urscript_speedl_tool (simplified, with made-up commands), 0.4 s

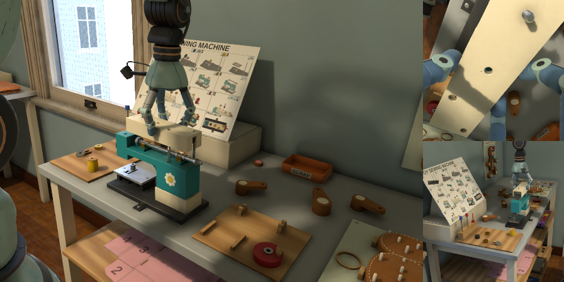R -94 249 715, -2 100 -1, 58 2 81, 53, tips 0 -43 147, 23 20 144, -23 20 144. Base. Camera 435, 2 37 93, 100 -5 0

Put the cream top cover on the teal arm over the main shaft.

speedl(in_tool([0.000, 0.002, 0.065, 0.00, 0.00, 0.00]), a=5)
rq_move(187)
set_thumb([0.000, 0.000, 0.000])
set_index([0.000, 0.000, 0.000])
set_middle([0.000, 0.000, 0.000])
set_base([0.000, 0.000, 0.000])
